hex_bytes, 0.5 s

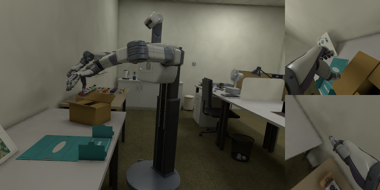R -543 171 1489, 0 100 0, -89 0 -46, 0, tips 64 96 80, 23 80 105, 5 85 111, -13 78 106, -31 68 91. L -364 176 986, -15 93 -33, 67 34 66, 70, tips 15 -4 125, 21 -89 125, 4 -90 125, -12 -90 121, -27 -89 109. Base. Camera 394, 1 18 98, 100 -5 0

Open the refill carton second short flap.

800800800800800800FFF8008008008008008008008008008008008008008008008429C975C63A833C1D448800800800800800800800800800800800800800800800800800800
